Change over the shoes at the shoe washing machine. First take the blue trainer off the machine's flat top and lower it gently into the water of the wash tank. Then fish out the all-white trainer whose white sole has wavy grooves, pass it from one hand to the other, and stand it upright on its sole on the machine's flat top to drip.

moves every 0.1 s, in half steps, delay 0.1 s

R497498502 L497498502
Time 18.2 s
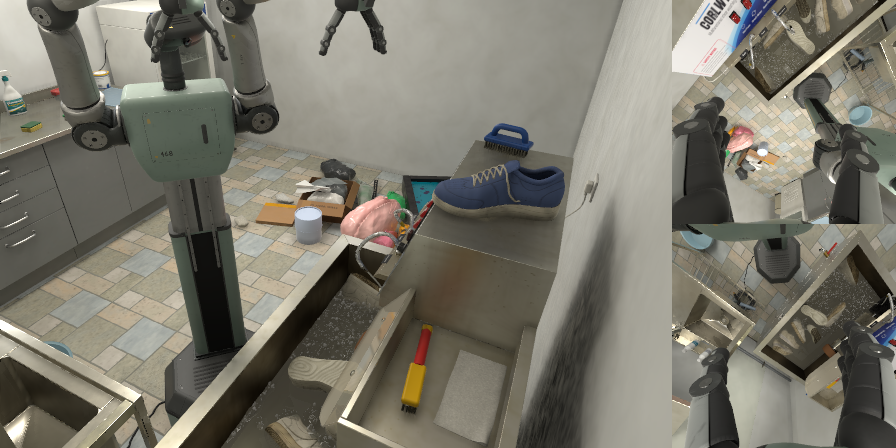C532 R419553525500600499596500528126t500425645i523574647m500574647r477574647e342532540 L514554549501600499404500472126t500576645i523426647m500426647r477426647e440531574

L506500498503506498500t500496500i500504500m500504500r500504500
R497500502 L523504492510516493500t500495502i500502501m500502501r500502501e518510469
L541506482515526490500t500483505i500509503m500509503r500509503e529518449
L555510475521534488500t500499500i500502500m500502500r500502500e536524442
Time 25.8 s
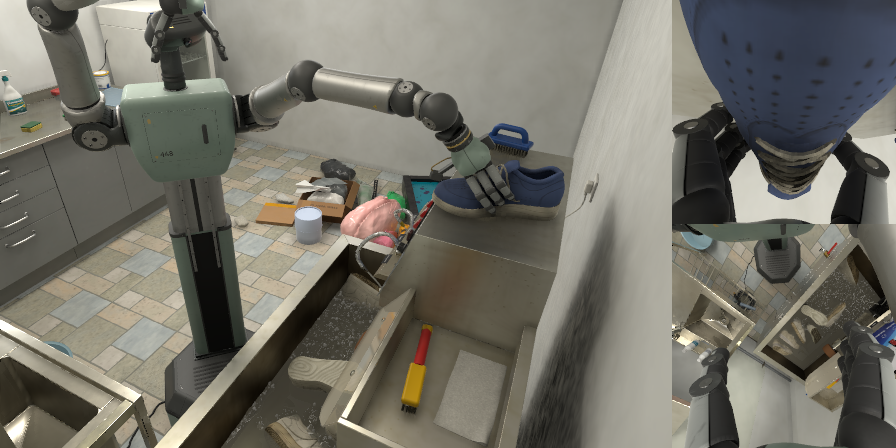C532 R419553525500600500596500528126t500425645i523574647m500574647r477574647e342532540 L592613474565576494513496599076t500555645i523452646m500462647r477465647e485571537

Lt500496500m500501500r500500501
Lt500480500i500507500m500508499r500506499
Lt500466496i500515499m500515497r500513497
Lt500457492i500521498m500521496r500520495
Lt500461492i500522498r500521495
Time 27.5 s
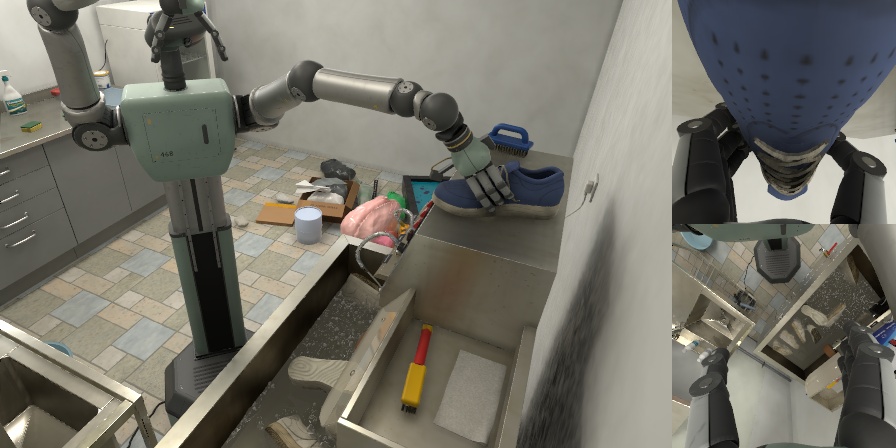C532 R419553524500600500596500528126t500425645i523574647m500574647r477574647e342532541 L592613473565576494513496599064t500546644i523457647m500465646r477468646e485571537

L453438546499506498500
L449440571500514500500
L450450598500524500500
R494498506 L457464615500530500500
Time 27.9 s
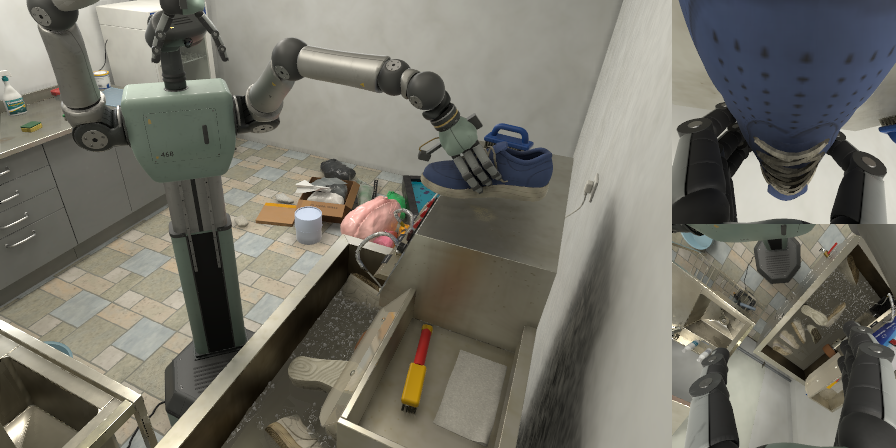C532 R419553524500600500596500528126t500425645i523574647m500574647r477574647e342532541 L583602484565576489521497598064t500546644i523457647m500465646r477468646e468551545

L463474621501532502500
L464476623501532502500e451450557
L464476618501532502500
L460474616501534502500e468464557
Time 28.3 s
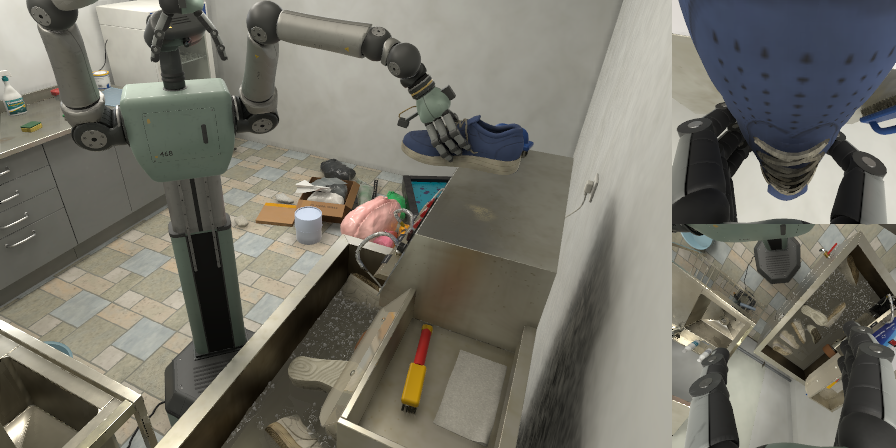C532 R419553525500600499596500528126t500425645i523574647m500574647r477574647e342532540 L575597511560576474543497590064t500546644i523457647m500465646r477468646e457538560

L458476617501536502500e477472549
L455480619500538500500e488484529
L451492614501540502500e507494514
L446508610503546501500e527498511
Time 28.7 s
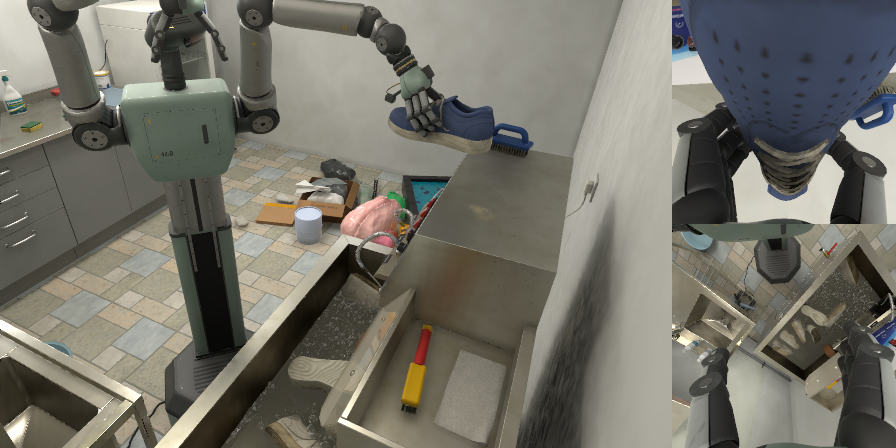C532 R418553525500600500596500528126t500425645i523574647m500574647r477574647e342532540 L566593535550576458567497574064t500546644i523457647m500465646r477468646e453534568

L443532598503552501500e539494529
L439552582501556502500
L438572558501556502500e550492553
L435588536501554502500e554500541
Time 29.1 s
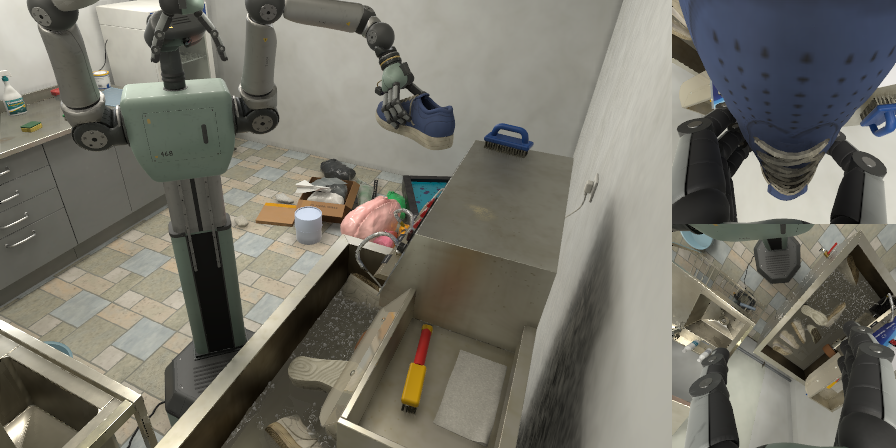C532 R419553525500600500596500528126t500425645i523574647m500574647r477574647e342532540 L553602554531576443590496543064t500546644i523457647m500465646r477468646e462532577

L435598515504552502500e560510518
L436604502504552502500
L442604496501550502500
L442606496501548502500e570524511
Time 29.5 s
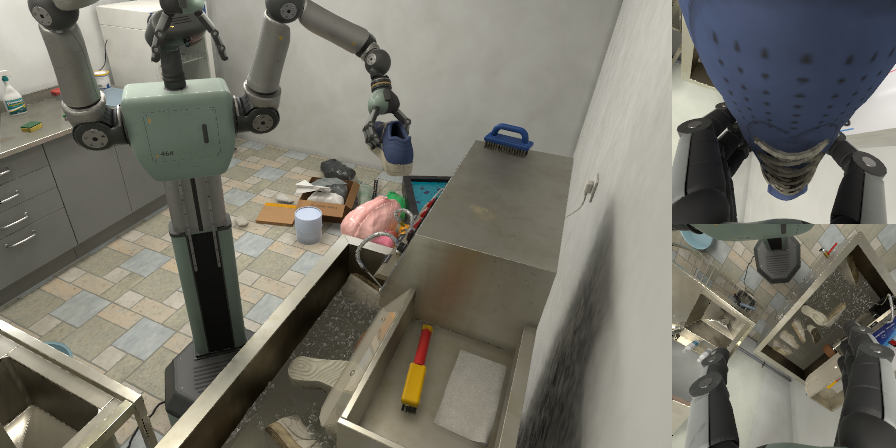C532 R419553525500600499596500528126t500425645i523574647m500574647r477574647e342532540 L541622557509577437599496510064t500546644i523457647m500465646r477468646e472534579

L443604497501548502500e565528512
L442600500500548500500e570540489
L444596499500546500500e568548472
L445592496500544500500e563554465
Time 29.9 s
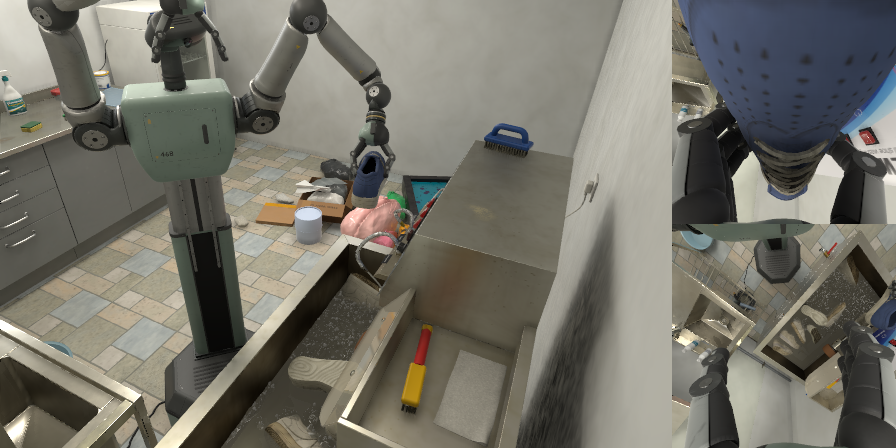C532 R419553525500600500596500528126t500425645i523574647m500574647r477574647e342532540 L529646555485577438596497473064t500546644i523457647m500465646r477468646e487541579

L448588494500540500500e556554465
L455578494500536500500e545552467
L460570498501532502500e539550469
L466558499501528502500e532544472
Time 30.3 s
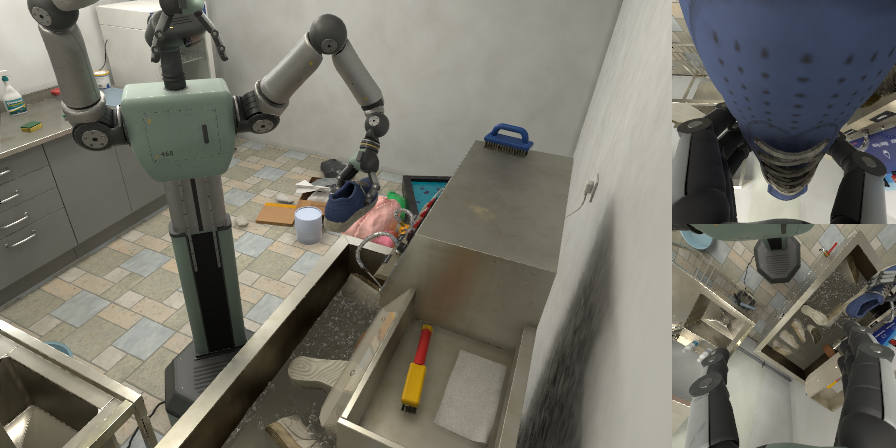C532 R419553524500600500596500528126t500425645i523574647m500574647r477574647e342532540 L517668553465577447582498443064t500546644i523457647m500465646r477468646e501555570

L468550499500524500500e525538473
L472542502500520500500e519534478
L482522502500512500500e508520487
Le502506496
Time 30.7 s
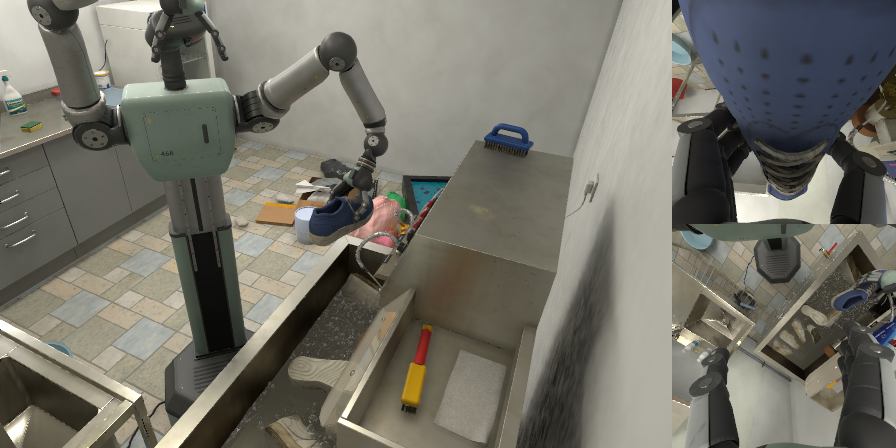C532 R419553525500600499596500528126t500425645i523574647m500574647r477574647e342532540 L511679553456577454571499429064t500546644i523457647m500465646r477468646e505562565

hold
L497496502
hold
R497502502 L497500502
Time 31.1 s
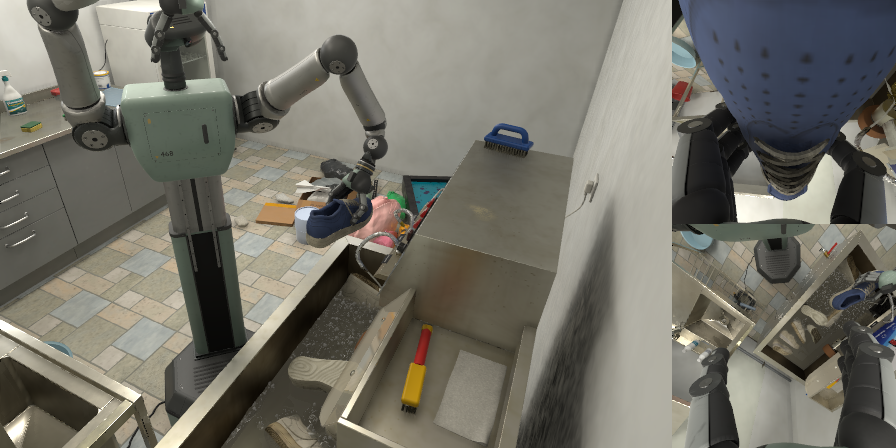C532 R419553525500600500596500528126t500425645i523574647m500574647r477574647e342532540 L511679553456577455570498429064t500546644i523457647m500465646r477468646e505562565

R497510502e504512499 L498506501e499510503
R495518503e504522499 L498516501e499518503
R495526503e505530497 L497522502e498526501
R494530502e505536497 L497528502e498532501
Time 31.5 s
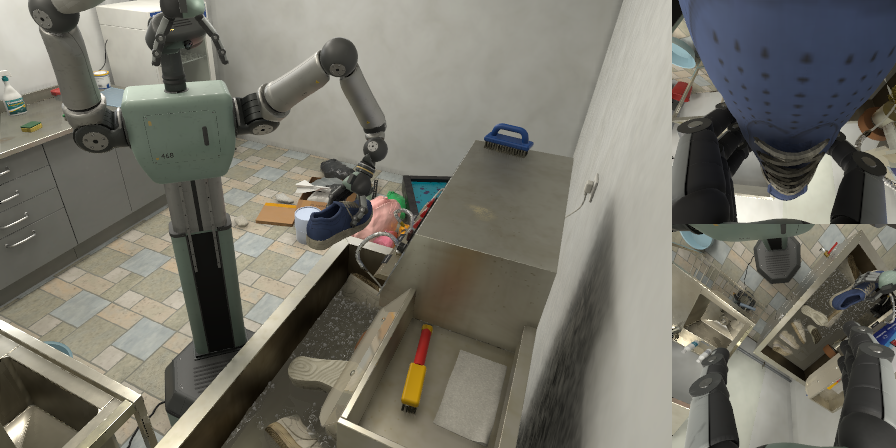C532 R419555525500600500596500528126t500425645i523574647m500574647r477574647e342534541 L511682553456578455571498429064t500546644i523457647m500465646r477468646e505564565

R494538502e505542497 L497536502e500540500
R495544503e503542498 L497542502e503544501
R497552502e502540499 L497548502e507548500
R497546502e502540499 L497542502e504546499
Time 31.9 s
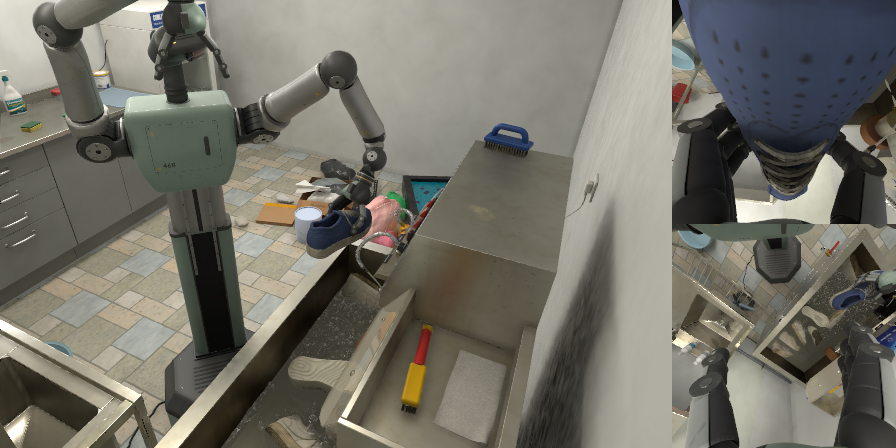C532 R419564525500600500596500528126t500425645i523574647m500574647r477574647e342542540 L511691553456578455571498429064t500546644i523457647m500465646r477468646e505573565

R497540502e503540498 L498538501e500540500
R495538503e503542498 L498536501e501540502
R495540503e503542498 L497536502e501542502
R494536502e505542497 L497534502e498538501
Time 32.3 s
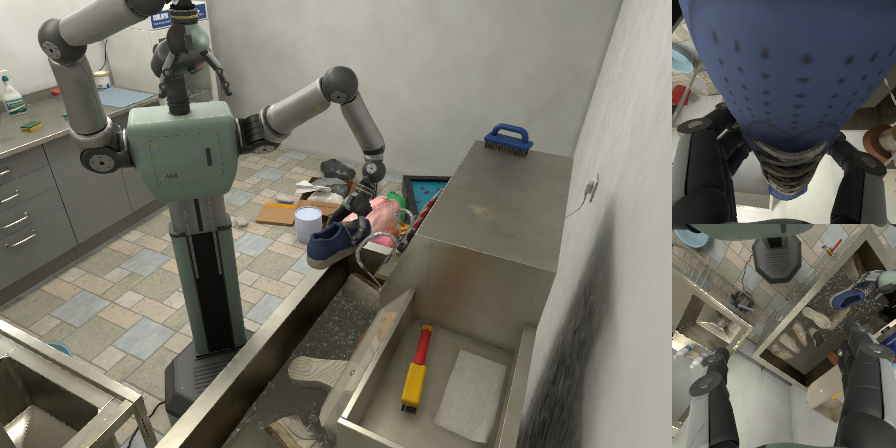C532 R419574525500600500596500528126t500425645i523574647m500574647r477574647e342551541 L511701553456577455571498429064t500546644i523457647m500465646r477468646e506583565

R494538502e505542497 L497536502e498540501
R497542502e503544498 L498538501e500542500
R497540502e506544498 L498536501e500542500
R497540502e505542497 L497536502e501540502
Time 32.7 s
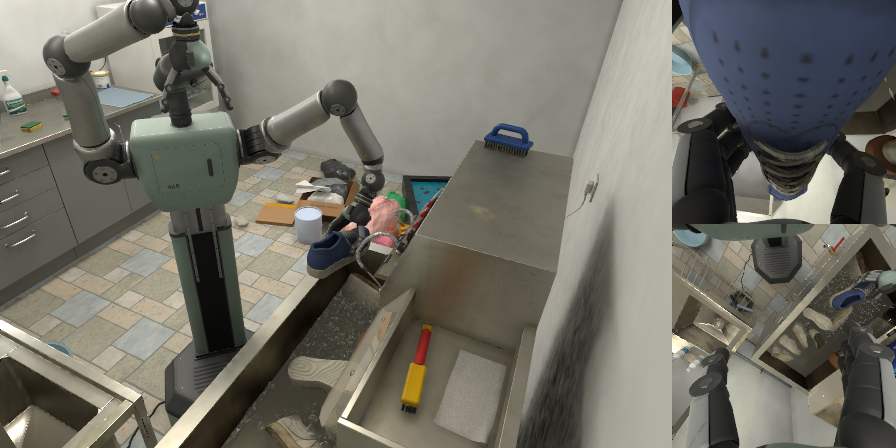C532 R419583525500600500596500528126t500425645i523574647m500574647r477574647e341560541 L511710553456578455571498429064t500546644i523457647m500465646r477468646e506592565

R495540503e503542498 L497538502e501540502
R495536503e503542498 L497534502e500540500
R495540503e503542498 L498538504e500542500
R497540502e505542497 L497538502e501542502
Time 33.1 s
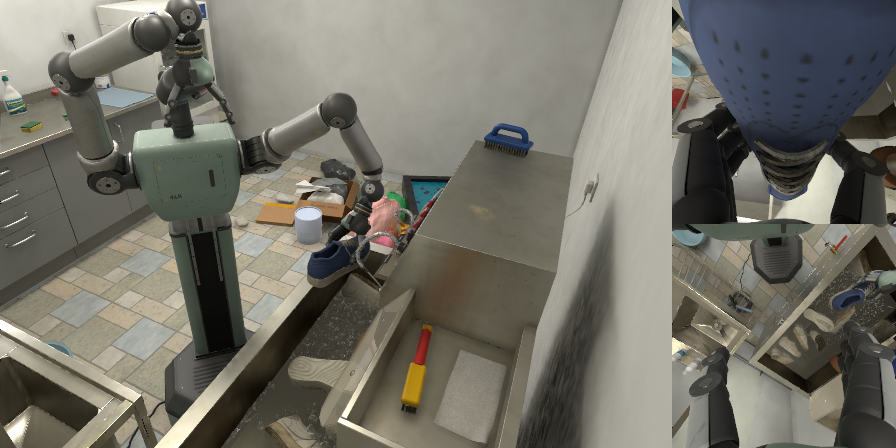C532 R419593525500600500596500528126t500425645i523574647m500574647r477574647e341571541 L511720553456577455571498429064t500546644i523457647m500465646r477468646e506603565

R496536501e505540497 L498534501e499538503
R497538502e505542497 L498534501e498538501
R495540503e503542498 L498536501e500540500
R495540503e503542498 L497536502e500540500
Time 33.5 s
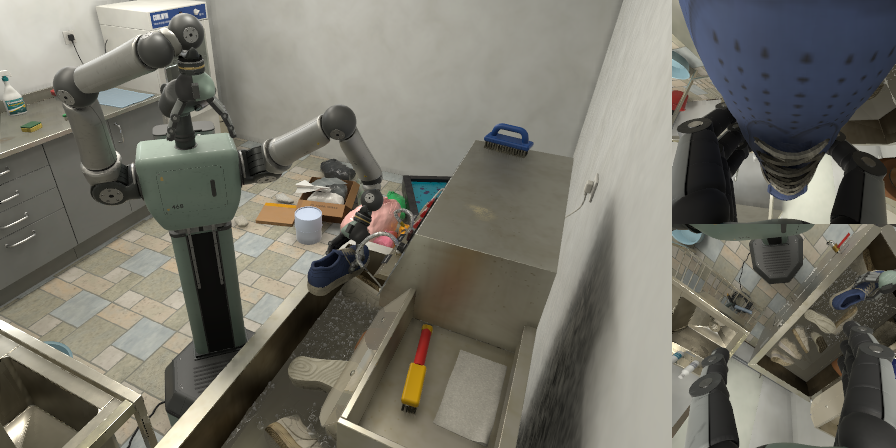C532 R419601525500600500596500528126t500425645i523574647m500574647r477574647e342578540 L511727553456578455571498429064t500546644i523457647m500465646r477468646e506609565

R496540501e503542498 L497538502e501542502
R497540502e504542499 L498538501e501542502
R497540502e504544499 L498538501e500542500
R497542502e503544498 L498538504e500542500
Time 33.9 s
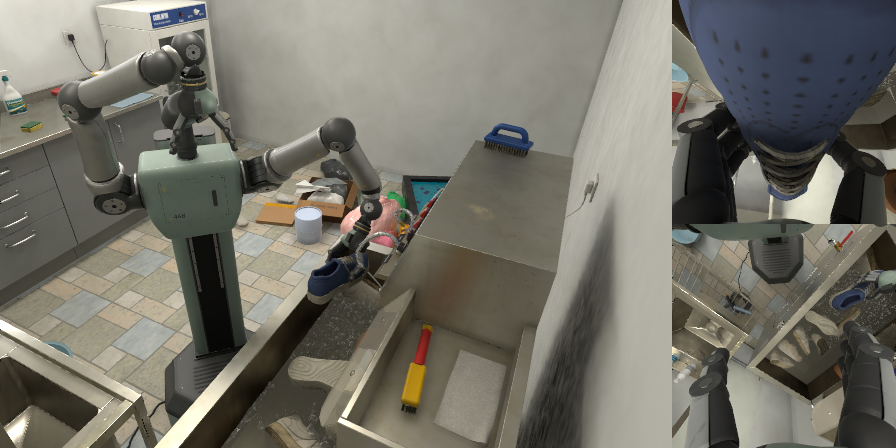C532 R419610525500600500596500528126t500425645i523574647m500574647r477574647e342587541 L511737553456577455571498429064t500546644i523457647m500465646r477468646e506618565

R497540502e505542497 L497536502e500540500
R494540502e503542498 L497538502e501542502
R494538502e503542498 L498536501e500540500
R497540502e505544497 L498536501e500542500
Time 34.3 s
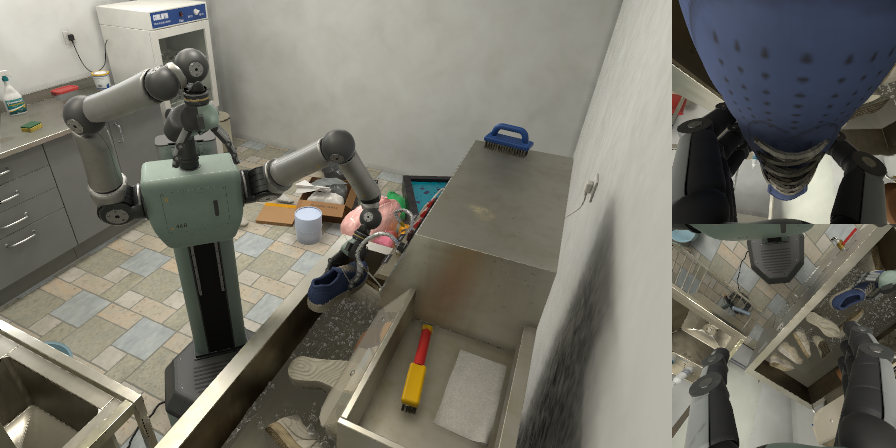C532 R419620525500600500596500528126t500425645i523574647m500574647r477574647e341599541 L511747553456577455571498429064t500546644i523457647m500465646r477468646e506630565

R497538502e505542497 L498536501e500540500
R497538502e503540498 L498536501e501540502
R497536502e503542498 L497534502e499538503
R497530502e507542496 L497526502e495534503
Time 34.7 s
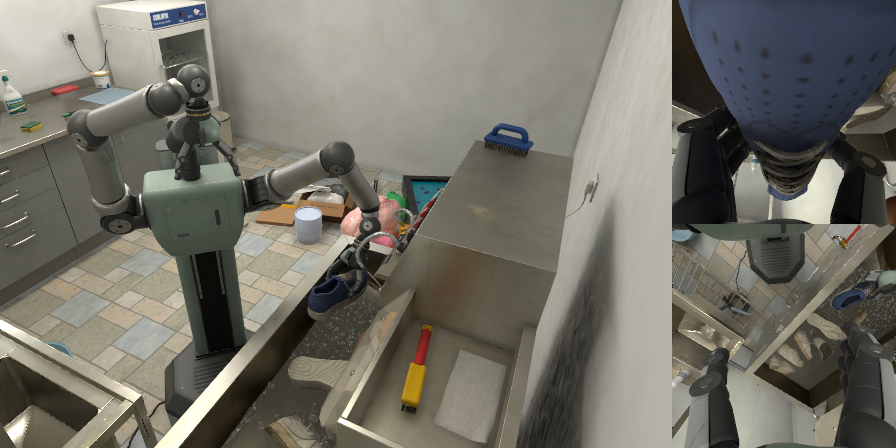C532 R419629525500600500596500528126t500425645i523574647m500574647r477574647e342608541 L511756553456577455571498429064t500546644i523457647m500465646r477468646e506639565

R495522503e507536496 L498518501e494526502
R495512503e505522497 L498510501e498518501
R497506502 L498504504e503508501
Le503504501
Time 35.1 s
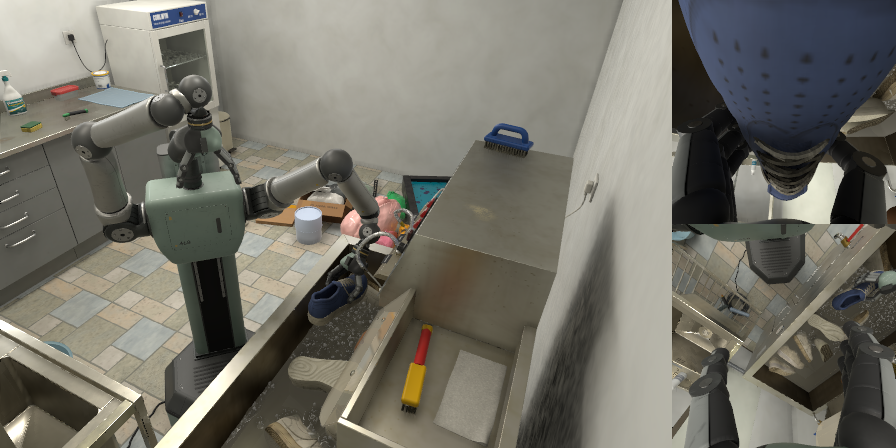C532 R419633525500600500596500528126t500425645i523574647m500574647r477574647e342613540 L511760553456577455570498429064t500546644i523457647m500465646r477468646e505642565

hold
R496500501 L498498501
hold
L498498501
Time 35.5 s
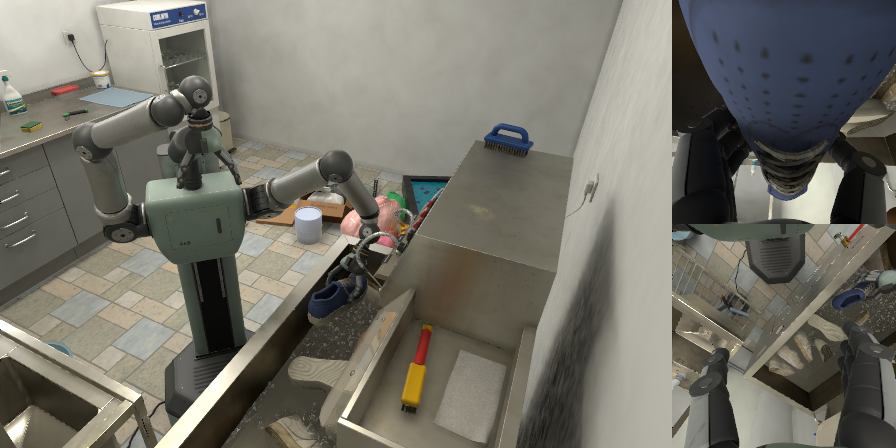C532 R419633525500600500596500528126t500425645i523574647m500574647r477574647e342613540 L511760553456577454571498429064t500546644i523457647m500465646r477468646e505643565

L501516497499502498500
L504540492498502497500
L507562488496504498500
L508572487495504496500
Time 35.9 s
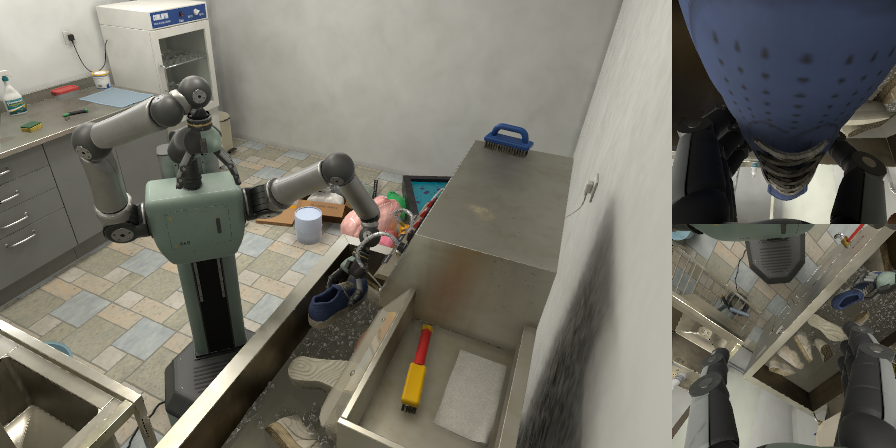C532 R418634525500600500596500528126t500425645i523574647m500574647r477574647e342613540 L512765552457578454570497428064t500546644i523457647m500465646r477468646e507646564

L507572488
L503570491498502497500i500519497m500520496r500520494
L503564493498502497500
L502556496e527548508
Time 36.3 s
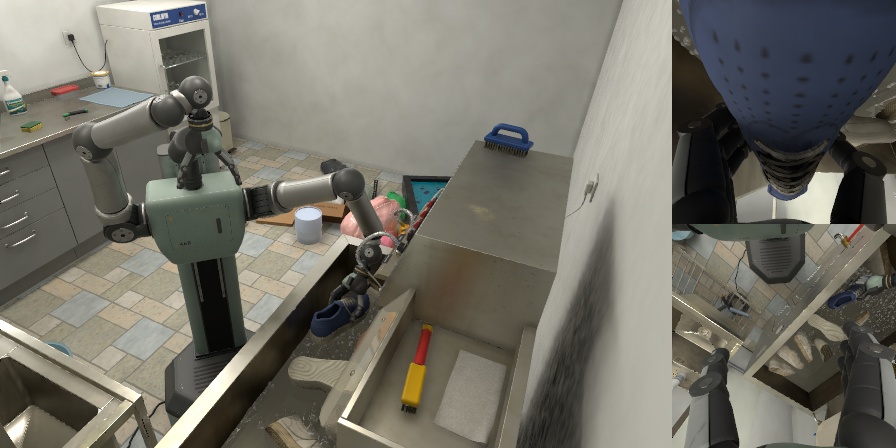C532 R419634525500600500596500528126t500425645i523574647m500574647r477574647e342613540 L513783549457577454568494426064t500546644i523457646m500465646r477468646e517662564

L500546500e522538512
L500540500
L500530500
L498524501
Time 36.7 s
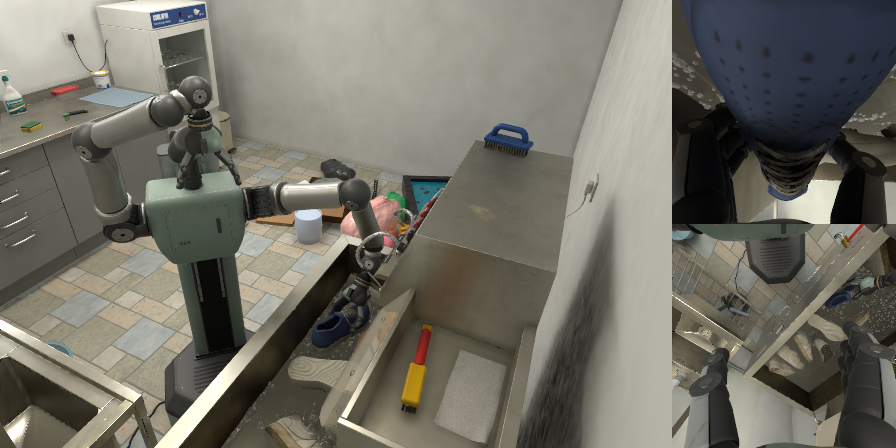C532 R419634525500600499596500528126t500425645i523574647m500574647r477574647e342612540 L514793548457577453568493427064t500547644i523457646m500465646r477468646e520668566

L498514501
Lt500461491i500520498m500521496r500520496
hold
hold
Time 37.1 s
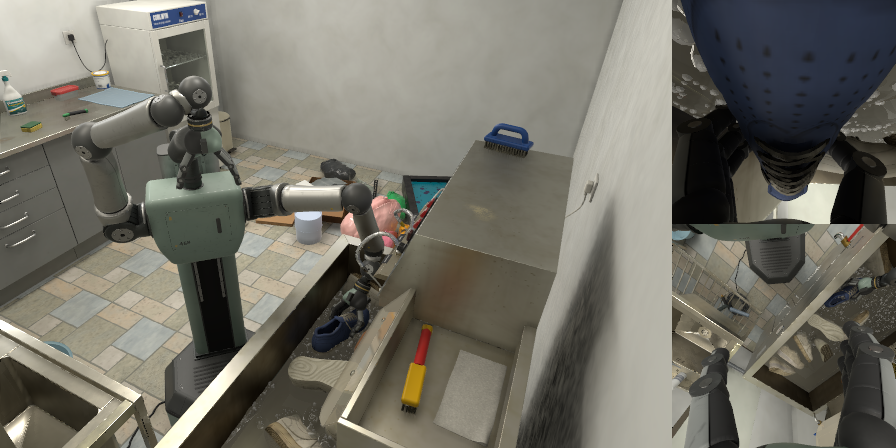C532 R419634525500600500596500528126t500425645i523574647m500574647r477574647e342613540 L514797548457577453568493427064t500546644i523457646m500465647r477468646e521671566

hold
hold
L500500500
L502500499
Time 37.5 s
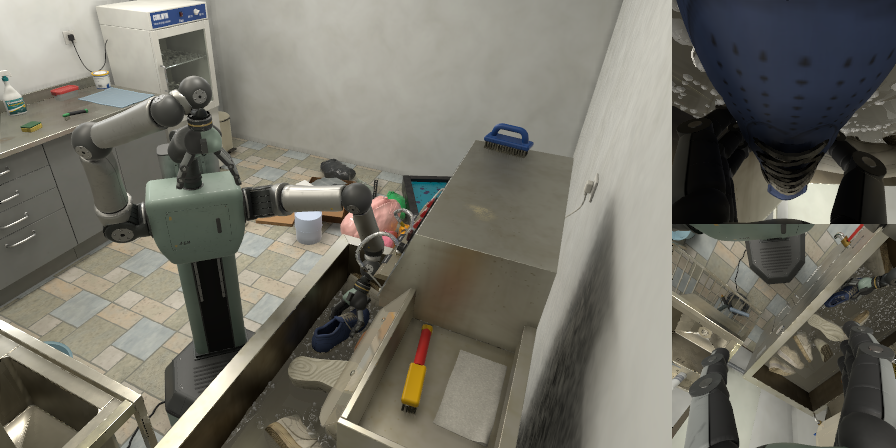C532 R419634525500600500596500528126t500425645i523574647m500574647r477574647e342613540 L514797548457577453568493427063t500546644i523457646m500465647r477468647e521672566

hold
hold
Li500521497m500521495r500520494
Lt500467494i500516499m500515497r500514497
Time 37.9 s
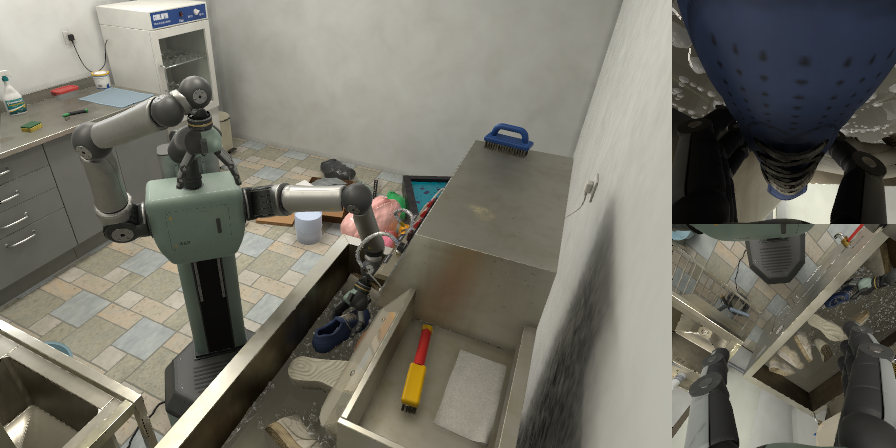C532 R419634525500600500596500528126t500425645i523574647m500574647r477574647e342613540 L515797548457577453568493427063t500546644i523457646m500465647r477468647e521672566

Lt500487500i500503500m500499500r500497500
Lt500506501i500490500m500483500r500480500
Lt500512501i500488500m500479500r500477500
Lt500515500i500489500m500479499r500478499
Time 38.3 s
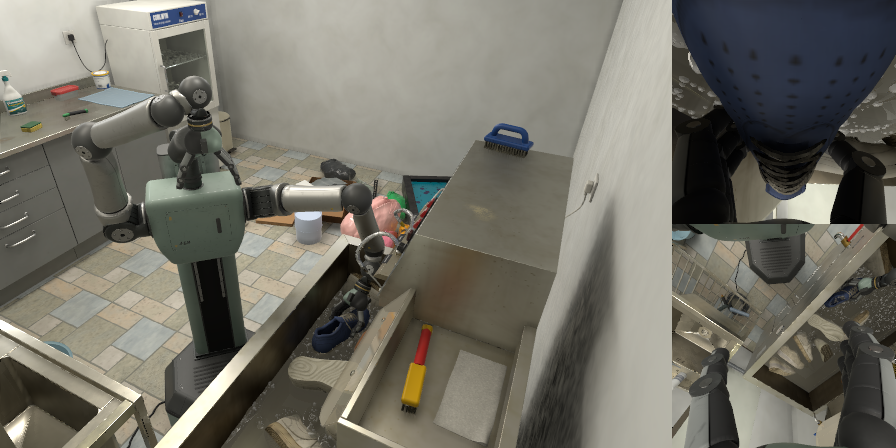C532 R419634525500600500596500528126t500425645i523574647m500574647r477574647e342613540 L515797548457577453568493427073t500547645i523451647m500457647r477458647e521672566

Lt500511500i500493500m500490499r500489499
Lt500504499i500498499r500497499
Li500501500m500501500
Li500501500r500501500
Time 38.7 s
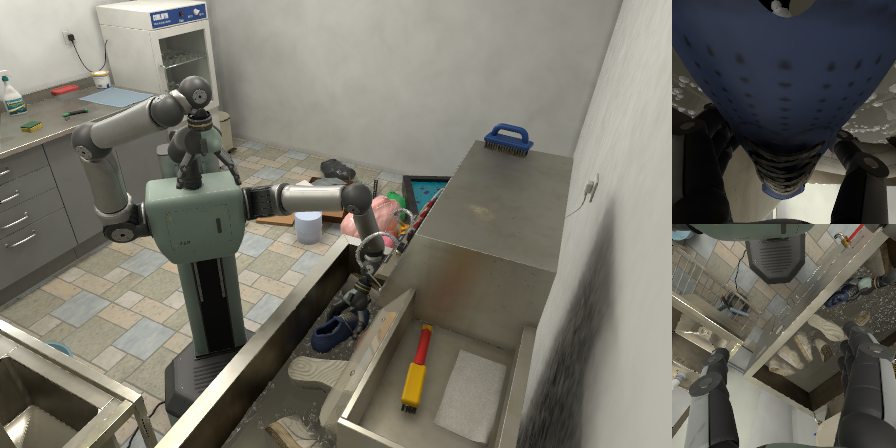C532 R419634525500600500596500528126t500425645i523574647m500574647r477574647e342613540 L515797548457577453568493427098t500558645i523443646m500443646r477443647e521672566

hold
hold
hold
R512508504508508497500 L502488506t500503500i500498500m500498500r500497500
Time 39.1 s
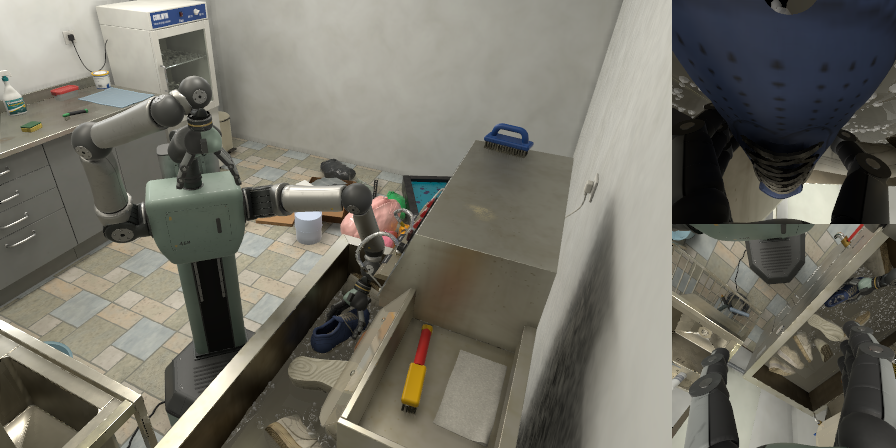C532 R419634525500600500596500528126t500425645i523574647m500574647r477574647e342613540 L515797548457577453568493427097t500558645i523444647m500443647r477444646e521672566

R531518506516518494500e523516466 L508476512t500506500i500494500m500494500r500494500
R545526506524524493500e532526450 L512466514t500509500i500491500m500491500r500491500
R554530505529530493500e533528452 L513462516t500510501i500489500m500489500r500489500
R562534502530536492500e531524460 L514456517t500512500i500489500m500489500r500490500
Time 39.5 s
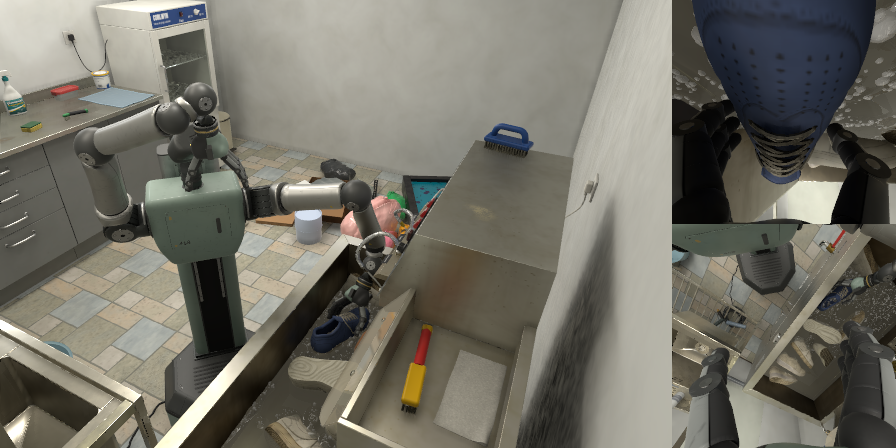C532 R425637526504599510598495517126t500425645i523574647m500574647r477574647e346615534 L516793550457578453568493427106t500562645i523439647m500439647r477439647e521669567

R569538502533540492500e528522467 L516450523t500507501i500491500m500491500r500492500
R571540498533542492500 L514444524t500506500r500495500
R572540493532544493500 L511440527t500504500r500497500
R574544484532546493500 L508436526
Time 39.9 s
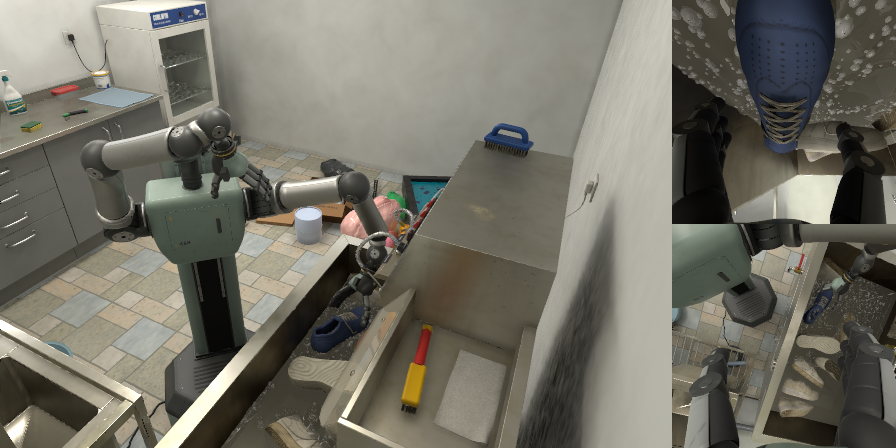C532 R443647526517593534598489481126t500425645i523574647m500574647r477574647e353622525 L520781555457578453568493427126t500573645i523426647m500426647r477427646e518659569

R572546478528546496500 L506436527
R572548474528548498500 L500434529e481446529
R569552471526550499500 L496434529e478442536
R566556466523550499500 L493434529e477452523
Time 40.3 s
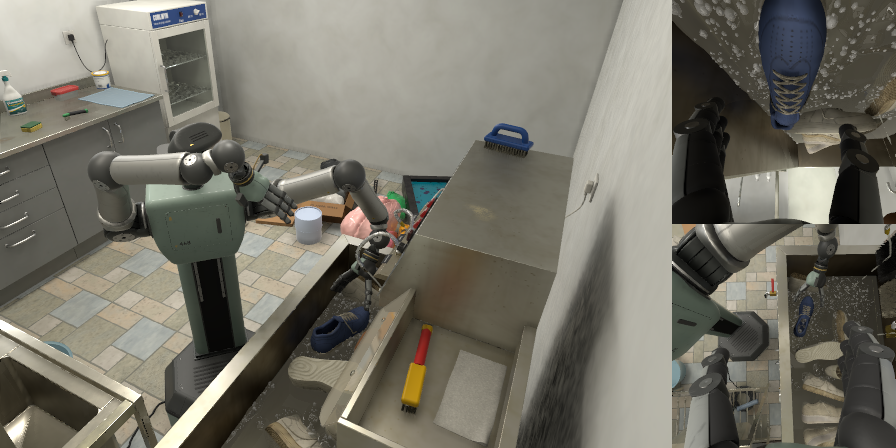C532 R460657521532583545584496447126t500425645i523574647m500574647r477574647e358627520 L521767561458578453568493427126t500576645i523426647m500426647r477426646e513648574

R563562461522550500500 L490436528e475454524
R559568456521550503500 L486442526e473452532
R553574453519550507500 L486446526e473458525
R546580450516552509500 L488448525
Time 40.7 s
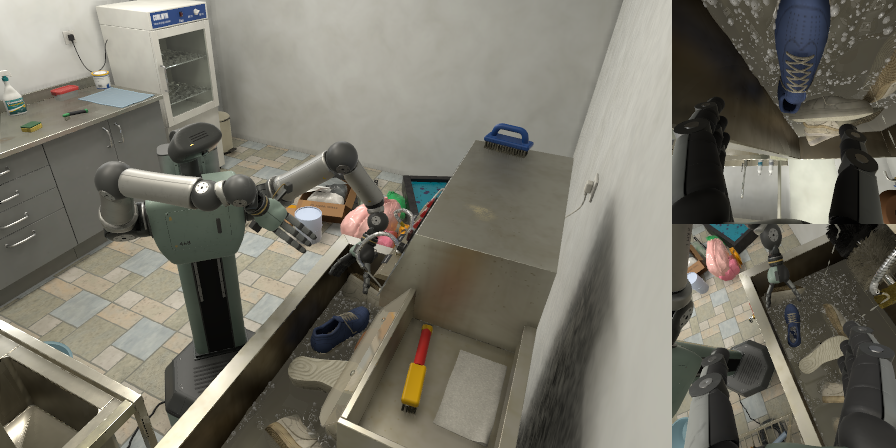C532 R474671511547577544559509420126t500425645i523574647m500574647r477574647e363632516 L519754567457577453568493427126t500576645i523426647m500426647r477426646e507637579

R542588448514552510500 L487450523
R532590447511552509500 L487454521
R526596449511552512500 L487454521
R515592451508546512500e520524487 L487458521
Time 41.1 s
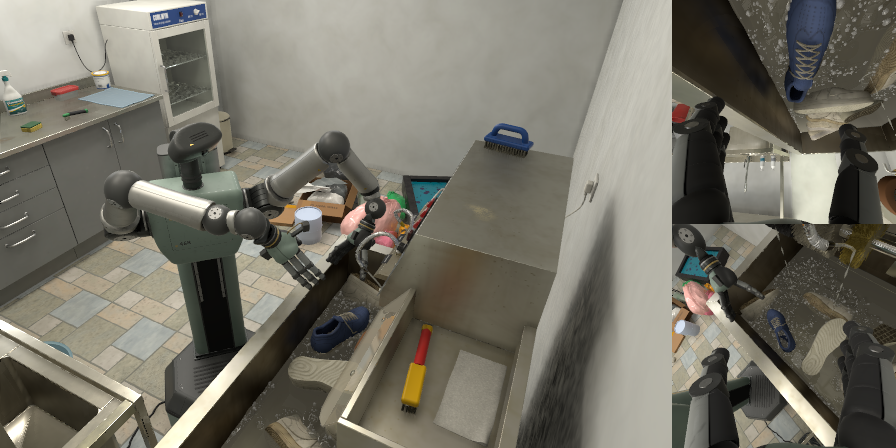C532 R484690500556577532523523405126t500425645i523574647m500574647r477574647e368636514 L517743572457578453568493427126t500576645i523426647m500426647r477426646e501631580

R507588457506542513500e518528483 L489460519
R500578464503536512500e516524487 L491464516
R496574469501534512500e518524491 L491466516
R492562474499528510500e514524488 L491470516
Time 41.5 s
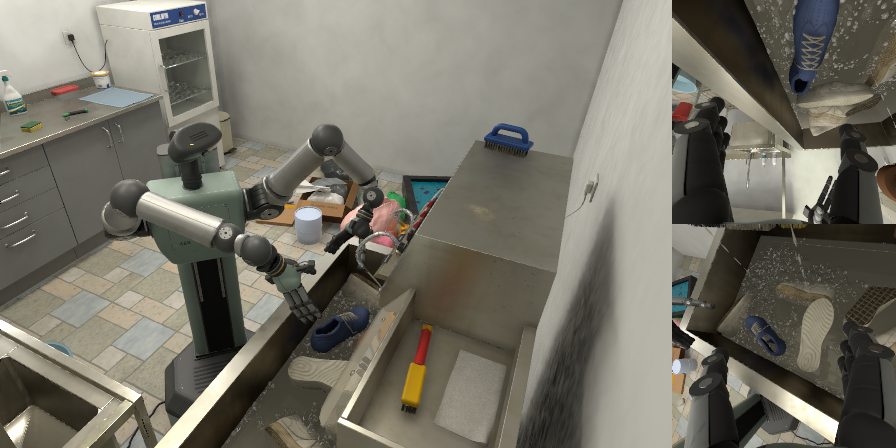C532 R486710490556581519492528404126t500425645i523574647m500574647r477574647e371642511 L515735575457578453568493427126t500576645i523426647m500426647r477426646e496627582

R491554479499524510500e515522490 L490472514e481480522
R491546482499520510500e516518494 L492474510e480478531
R491538487500516507500e514518496 L492478510e483482526
R494520492498510504500e509512496 L496488508
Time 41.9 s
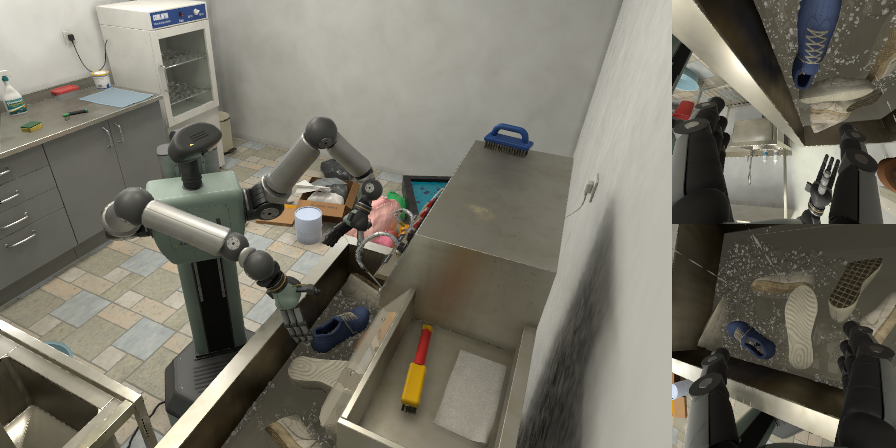C532 R485722485552585510473527408126t500425645i523574647m500574647r477574647e373646509 L514730578457577453568493427126t500576645i523426647m500426647r477426646e492622587

R496506498498504501500e507506500
Re506504501 L498498501
L497498502499500498500
hold
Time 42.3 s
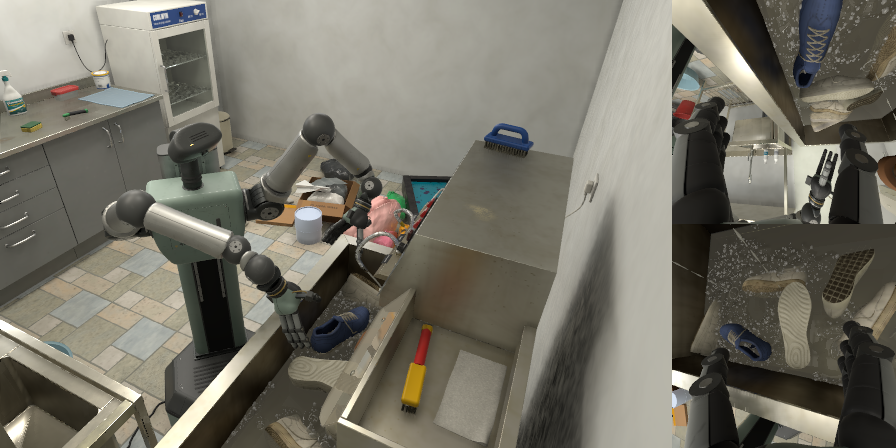C532 R484724484552585508470527408126t500425645i523574647m500574647r477574647e374646509 L514729578457577453568494427126t500576645i523426647m500426647r477426646e491622587

R497496502500500500500
R499500503t500501500i500499500m500499500r500499500 L498498501
R501522504t500505500i500495500m500495500r500495500
R500548507503500501500e509532482
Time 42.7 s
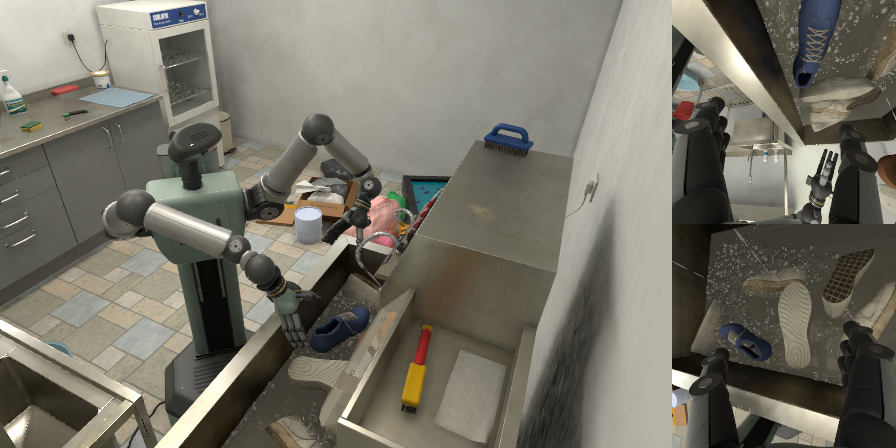C532 R484724484552585508470527408126t500425645i523574647m500574647r477574647e374646509 L514729579458578453568493427126t500576645i523426647m500426647r477426646e491622587

R498568508506500501500t500504500i500496500m500496500r500496500e510546472
R498580508504502499500t500502501i500499500m500499500r500499500e513552472
R501588512504502499500t500514504i500493502m500493502r500493502e513562472
R500594514504500499500t500501500i500499500m500499500r500499500e517568474
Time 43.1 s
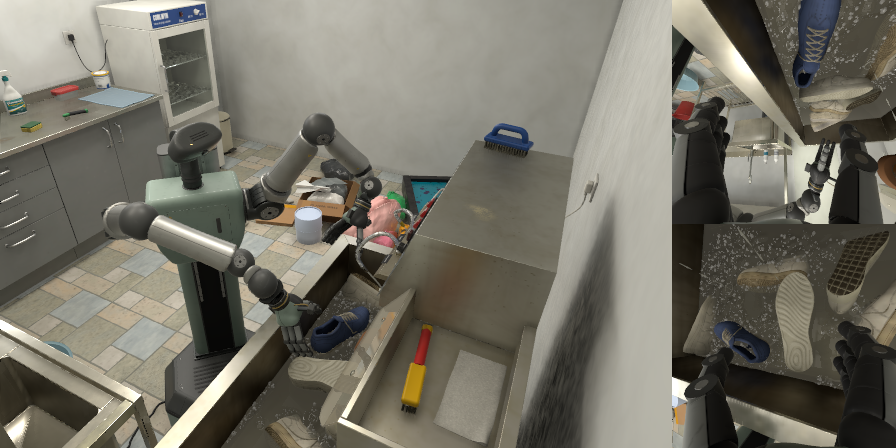C532 R485738485551585510469529409121t500430645i523568647m500568647r477568647e375654504 L514729578458578453568493427126t500576645i523426647m500426647r477426646e491622587

R501594512504500499500t500507502i500496501m500496501r500496501e518572476
R503592512504502499500t500516502i500492502m500492502r500492502e518574481
R504594514503502501500t500497498i500502499m500502499r500502499e521582484
R507590514t500505500i500498500m500498500r500498500e521578491
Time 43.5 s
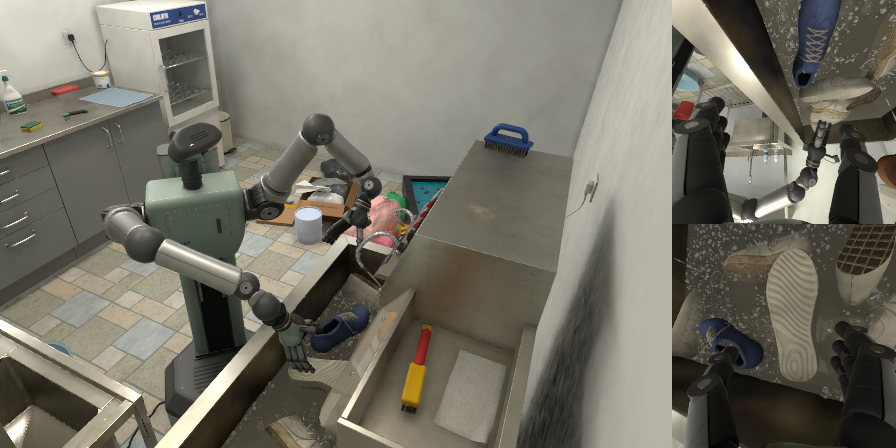C532 R486759488551585513469533411109t500437648i523564648m500564648r477564648e378669499 L514729579458578453568493427126t500576645i523426647m500426647r477426646e491622587

R510582515500500500500t500489497i500505498m500505498r500505498e523572499
R511574512e521570503
R509566511r500504499e518560505
R509558511t500496498i500502499m500502499e521552510
